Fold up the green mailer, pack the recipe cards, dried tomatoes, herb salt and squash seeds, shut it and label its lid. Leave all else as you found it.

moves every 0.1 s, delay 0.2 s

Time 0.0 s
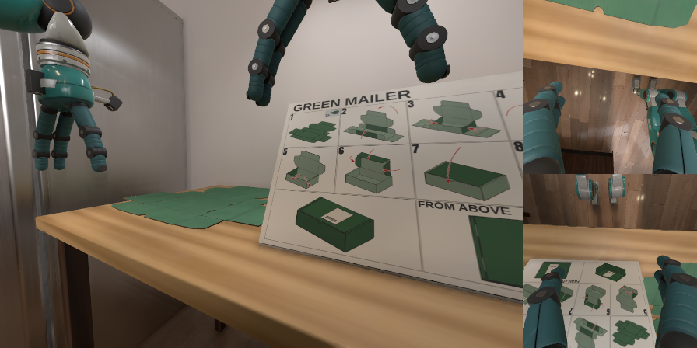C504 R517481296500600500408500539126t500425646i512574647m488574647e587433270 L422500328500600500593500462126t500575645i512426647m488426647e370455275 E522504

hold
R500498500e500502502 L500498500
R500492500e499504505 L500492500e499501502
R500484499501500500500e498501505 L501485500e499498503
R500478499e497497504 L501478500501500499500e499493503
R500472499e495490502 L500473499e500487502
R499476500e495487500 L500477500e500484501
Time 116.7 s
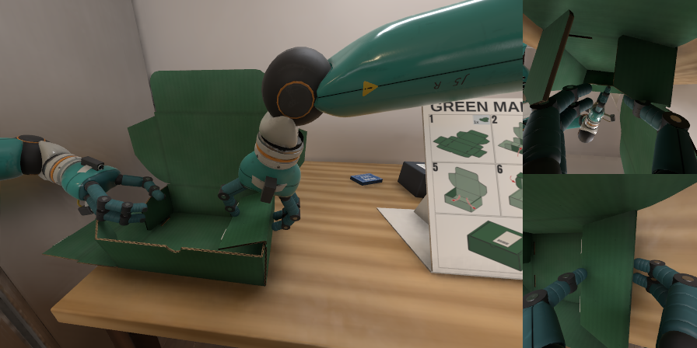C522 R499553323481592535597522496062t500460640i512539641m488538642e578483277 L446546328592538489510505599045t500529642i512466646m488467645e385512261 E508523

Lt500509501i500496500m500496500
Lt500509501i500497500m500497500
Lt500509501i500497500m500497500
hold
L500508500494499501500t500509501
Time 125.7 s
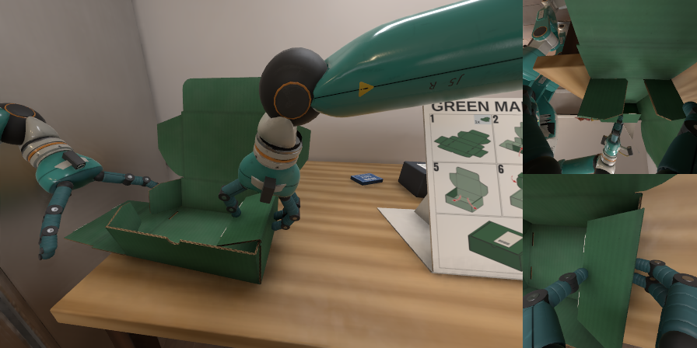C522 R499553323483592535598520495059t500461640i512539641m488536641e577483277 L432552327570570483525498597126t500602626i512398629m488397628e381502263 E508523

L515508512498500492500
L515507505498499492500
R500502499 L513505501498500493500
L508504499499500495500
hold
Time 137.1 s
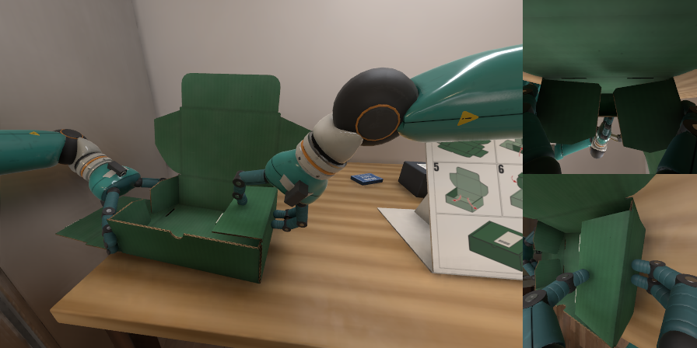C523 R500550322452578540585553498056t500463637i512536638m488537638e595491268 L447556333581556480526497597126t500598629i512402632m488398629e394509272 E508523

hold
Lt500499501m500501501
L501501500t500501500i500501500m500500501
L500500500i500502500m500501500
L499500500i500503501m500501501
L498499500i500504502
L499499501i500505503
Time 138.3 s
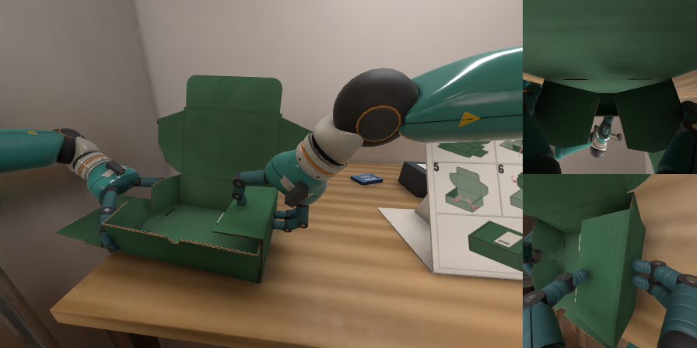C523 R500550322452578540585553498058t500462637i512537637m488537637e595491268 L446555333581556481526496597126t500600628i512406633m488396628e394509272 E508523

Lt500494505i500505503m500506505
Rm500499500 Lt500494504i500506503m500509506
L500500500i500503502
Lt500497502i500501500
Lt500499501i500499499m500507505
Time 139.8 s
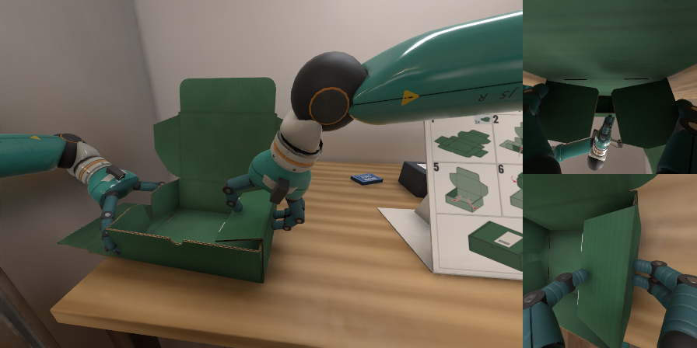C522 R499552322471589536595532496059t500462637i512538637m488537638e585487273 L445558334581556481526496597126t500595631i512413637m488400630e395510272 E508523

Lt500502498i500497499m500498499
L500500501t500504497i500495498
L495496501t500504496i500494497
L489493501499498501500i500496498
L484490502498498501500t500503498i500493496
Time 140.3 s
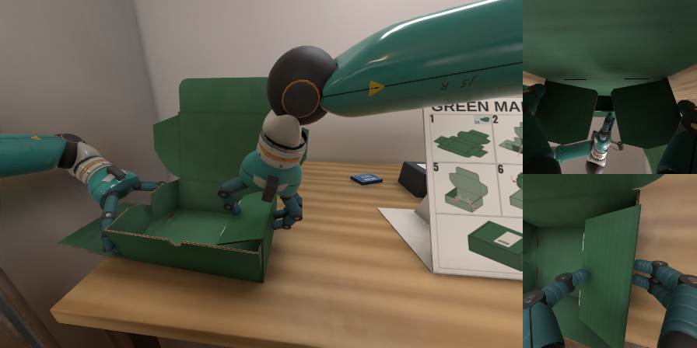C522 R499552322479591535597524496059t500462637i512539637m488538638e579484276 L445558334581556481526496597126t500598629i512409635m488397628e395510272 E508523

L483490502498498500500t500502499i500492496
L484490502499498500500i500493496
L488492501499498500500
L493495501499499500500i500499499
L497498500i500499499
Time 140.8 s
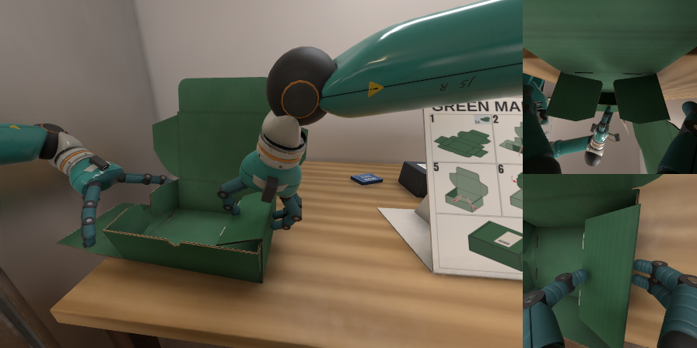C522 R499553322479591534597524496059t500462637i512538637m488537638e579484276 L437553334581556482522499598126t500602626i512399630m488397629e392506271 E508523

hold
L500500500
hold
Lt500497503i500504503m500504503
Lt500489510i500512509m500513509
Lt500480516i500522515m500522515
Lt500477516i500524515m500524515
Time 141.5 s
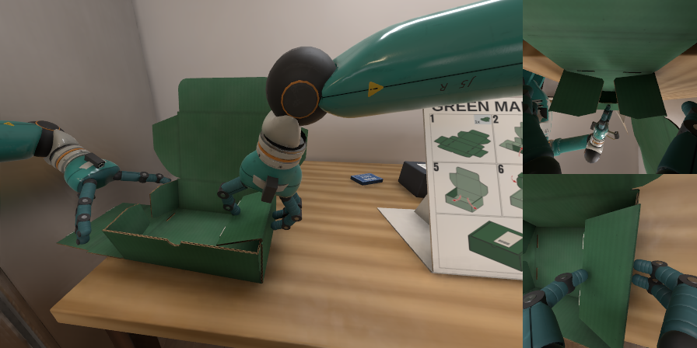C522 R499553322479591534597524496059t500462637i512538637m488537638e579484276 L436552334581556482522500598126t500600627i512400630m488399630e391506271 E508523

Lt500482511m500518510
hold
Lt500496502
Li500502501
Lt500496500i500506500m500505500
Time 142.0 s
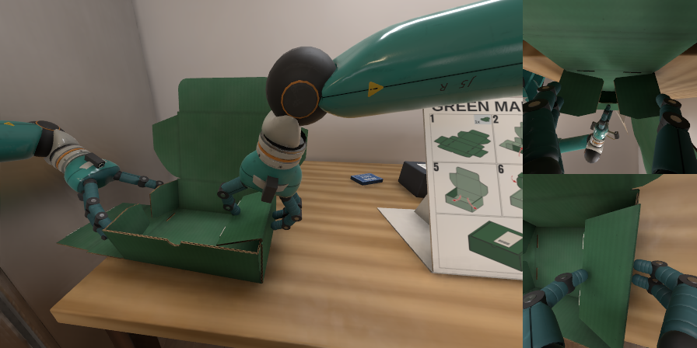C522 R499553322479591534597524496059t500462637i512538637m488537638e579484276 L436552334581556482522500598126t500576645i512424646m488425646e391506271 E508523

L501500499500499500500t500488500i500513500m500513500
L502500498500497500500m500513500
L502500498t500493500i500501500m500501500
L502500498t500493502i500505502m500506502
L504500499t500502500i500503500m500503500
L505500499t500500499i500503500m500504500
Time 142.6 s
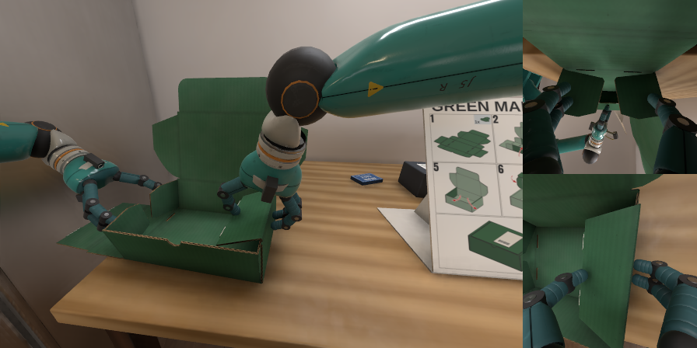C522 R499553322479591534597524496059t500462637i512538637m488537638e579484276 L437552334581556484519500598110t500564646i512437647m488437647e389506269 E508523

L508501499t500499499i500501499m500502499
L510500498t500491501i500505501m500506501
L514500497t500477502i500516502m500517502
L517500497t500468500i500525501m500525501
L520501496t500478499i500517500m500517500
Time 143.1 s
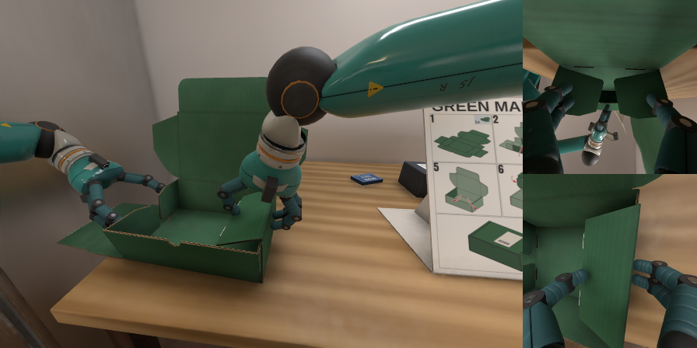C522 R499553322479591534597524496059t500462637i512538637m488537638e579484276 L440552333581556484519500598104t500561646i512440647m488440647e389507268 E508523

L523500496t500496499i500504499m500503500
L522500496t500512500i500492499m500491500
L519500497t500515501i500489500m500488500
L515501498t500514500i500489500m500488500
L510502498t500508499i500495499m500494499
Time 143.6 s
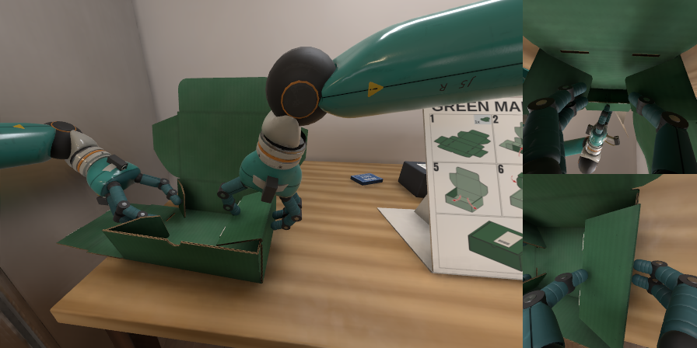C522 R499553322479591534597524496059t500462637i512538637m488537638e579484276 L451552331581556484519500598064t500539647i512457648m488458648e389509267 E508523

L505501499t500514498i500489498m500489498
Lt500522498i500482498m500481498
L500500500t500521498i500483499m500479498
Lt500518497m500481497
Lt500512497m500487497
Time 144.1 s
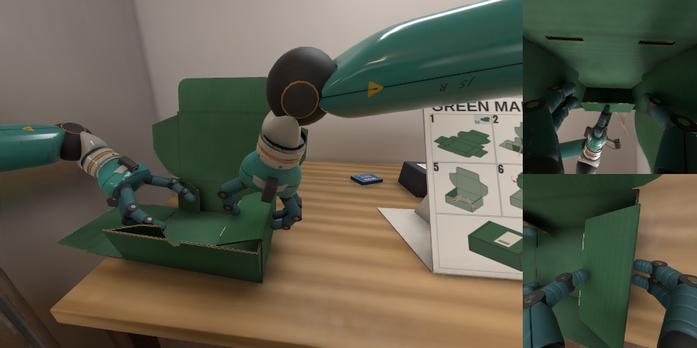C522 R499553322479591534597524496059t500462637i512538637m488537638e579484276 L456552330581556484519500598100t500559646i512441647m488442647e390510267 E508523

hold
Lt500505498m500496499
Lt500505498i500498500m500494498
Lm500494498
Lt500503499
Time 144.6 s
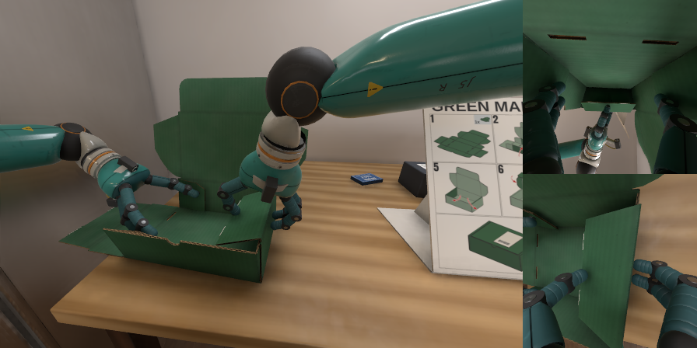C522 R499553322479591534597524496059t500461637i512538637m488537638e579484276 L456552330581556484519500598126t500574645i512430646m488426646e390510267 E508523

Lm500495498
L499500500t500496501i500505501m500502500
L493494501500500502500t500487501i500513500m500512500
L486486503501500503500m500513500
R500501500 L482478505503502505500t500490500i500511500m500512500
L481476504506505507500t500494500i500511500m500511500
L484478504509509509500t500496500i500512500m500512500
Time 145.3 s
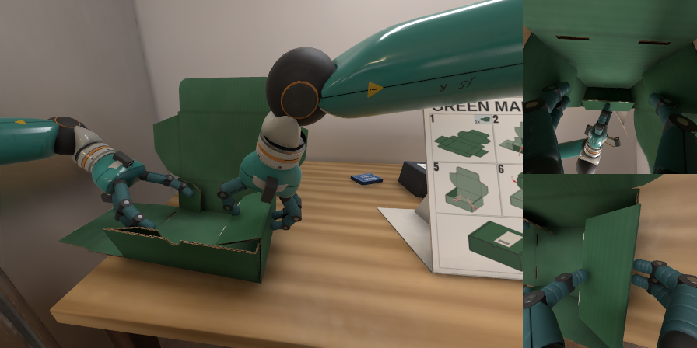C523 R499553322479591534597524496059t500461637i512538637m488537638e579484276 L453549330580558485519500598109t500563646i512439647m488436647e388508267 E508523

L489483503512512510500t500496500i500512500m500512500
L493486502513513510500t500494499i500512495m500512498e499488505
L494489501513514509500t500492499i500512490m500512492
L496491501513514509500t500491500i500513485m500512488
L497491502513514509500t500491498i500511488m500512486
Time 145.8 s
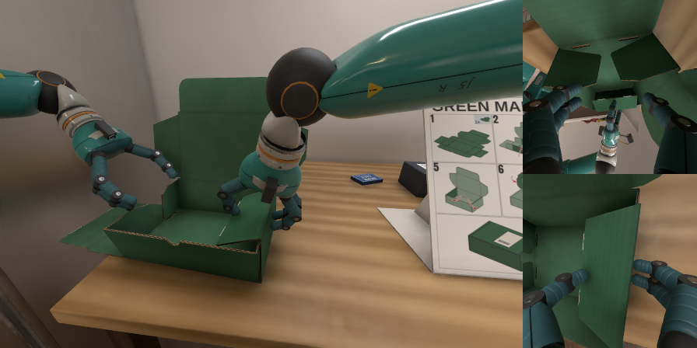C523 R499553322479591534597524496059t500461637i512538637m488537638e579484276 L445539332566573484537486592084t500555646i512455646m488453646e385498270 E508523

L498494502513513509500t500491494i500504493m500509490
L499495502514513509500t500491491i500503497m500504495
L500497502513514509500t500490487m500502498
L500499502513514509500t500486491i500504499m500503499
L501500503513514509500t500484498i500510497m500510497
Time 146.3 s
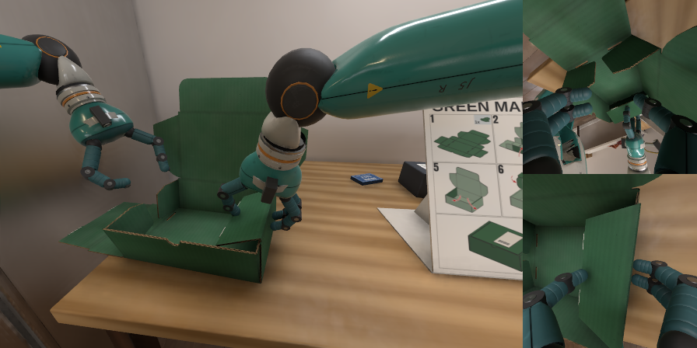C523 R499553322479591534597524495059t500461637i512538637m488537638e579485276 L443535333549587490562474574054t500541640i512469631m488470631e384493271 E508523

L501500503513513509500t500502501i500501500m500501500
L501501502513513509500t500503497i500498501m500498501
L502501502514514509500t500503496i500496502m500496502
L503502503514514508500i500497501m500497501
L502503503513513508500t500499499
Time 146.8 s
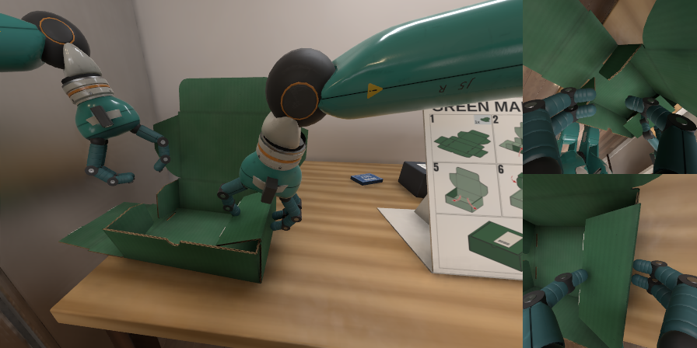C523 R499553322479592534597524495059t500461637i512538637m488537638e579485276 L443535334532595502583471548040t500531633i512474630m488474630e383490272 E508523

L502504502513513509500
L503504502513514509500
L502504502513513509500
L502504503514513509500
L502504502514514509500
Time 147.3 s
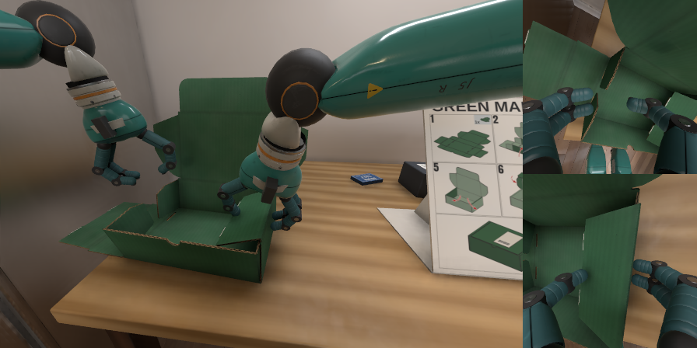C522 R499553322479591534597524495059t500461637i512538637m488537638e579485276 L444537336518596520596478517042t500530630i512471631m488471631e382489271 E508523

L502503502513514509500
L502504502513513509500
L502504502512512508500
L501503501508508505500
hold
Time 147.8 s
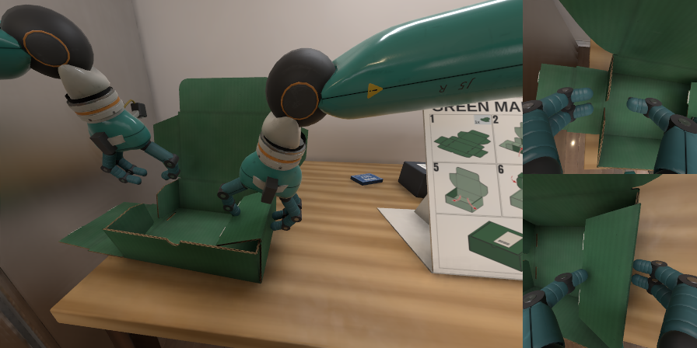C523 R499553322479591534597524495059t500461637i512538637m488537638e579485276 L445539338510591541599495488042t500530630i512471631m488471631e380489269 E508523

hold
L500513503506502498500
L500525505513504497500
L499531503514504497500
L500530501513503497500
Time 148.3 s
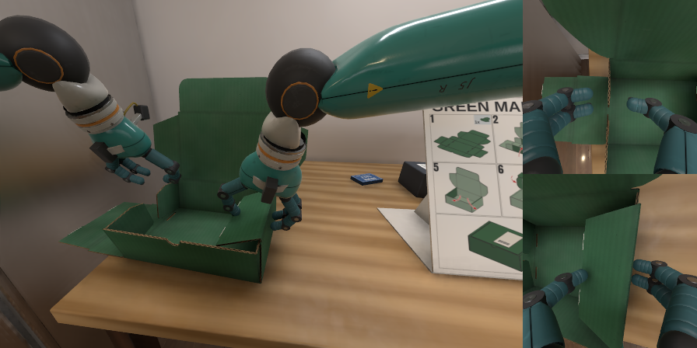C523 R499553322479591534597524496059t500461637i512538637m488537638e579484276 L445542339510586550598500480042t500530630i512471631m488471631e379490267 E508523

L501527500511502497500
L500522499508501498500
L500512499505500499500
hold
hold
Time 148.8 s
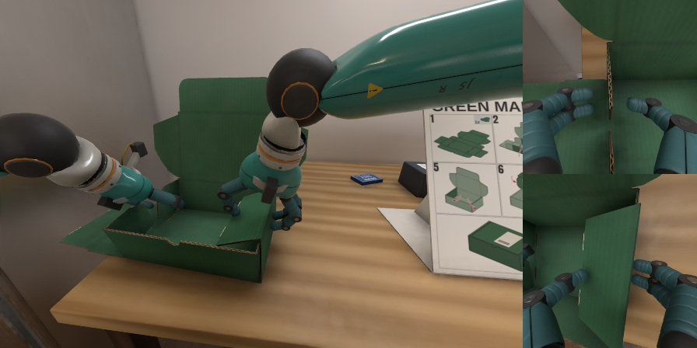C523 R499553322479591534597524495059t500461637i512538637m488537638e579485276 L445556341517573566597500475042t500530630i512471631m488471631e376501258 E508523

hold
hold
L500501498499497500500
L500501497499494500500
L500501498500495500500
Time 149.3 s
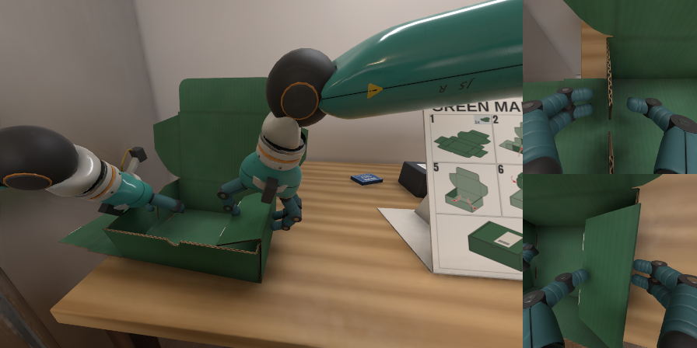C522 R499553322479591534597524496059t500461637i512538637m488537638e579485276 L445557341517572568597501476042t500530630i512471631m488471631e376503257 E508523

L500502499
L500504500
L500505500
L500504500
L500504500
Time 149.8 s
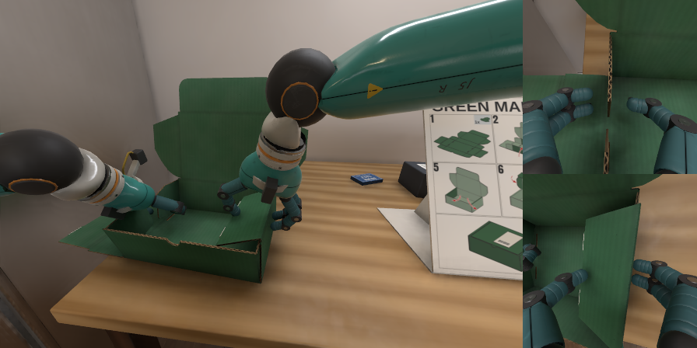C522 R499553322479591534597524495059t500461637i512538637m488537638e579485276 L445558340513572568598500481042t500530630i512471631m488471631e378505257 E508523

hold
hold
hold
hold
L499504500
L499505500
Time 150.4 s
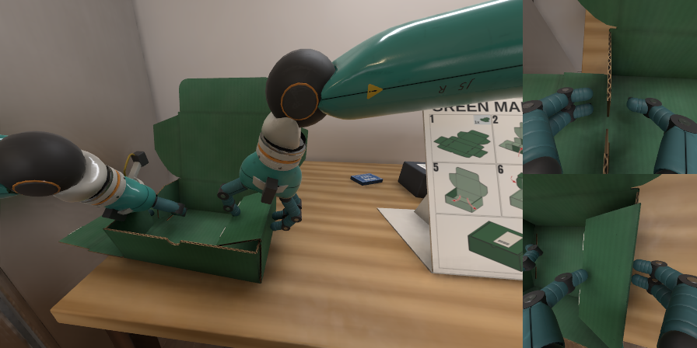C522 R499553322479592534597524495059t500461637i512538637m488537638e579485276 L445559340513572568598500481042t500530630i512471631m488471631e378505258 E508523

hold
L500505500
L500506502
L500506503
L500505503
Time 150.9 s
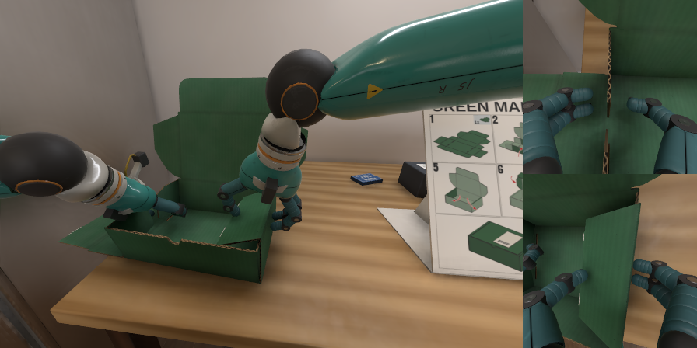C522 R499553322479592534597524495059t500461637i512538637m488537638e579485276 L445560340513573567598501481042t500530630i512471631m488471631e378506258 E508523

L500505503502500499500
L500505504
L500505504
L500505504
L500504503
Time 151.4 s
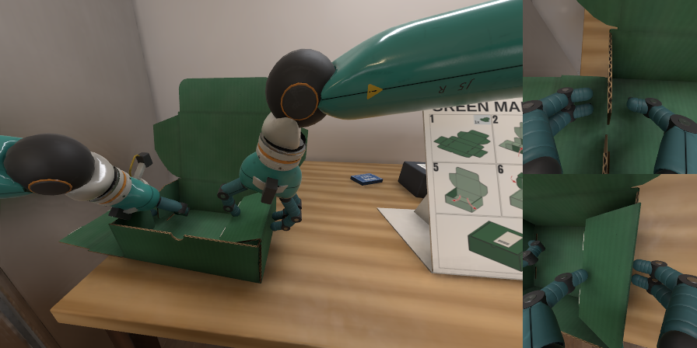C522 R499553322479592534597524495059t500461637i512538637m488537638e579485276 L446561342513573567598500481042t500530630i512471631m488471631e379506259 E508523

L500504501
L500505500
hold
hold
hold
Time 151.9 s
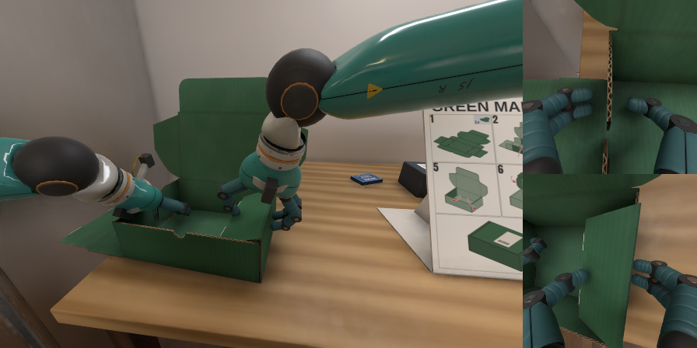C522 R499553322479592534597524496059t500461637i512538637m488537638e579485276 L446561344513573568598500481042t500530630i512471631m488471631e380507259 E508523

L499504500503500499500t500494500i500505500m500505500
L499503500504500499500
L499503500504500499500i500505500m500505500
L500503500504500499500t500497500i500505500m500505500
Li500505500m500505500
Lt500498500i500505500m500505500
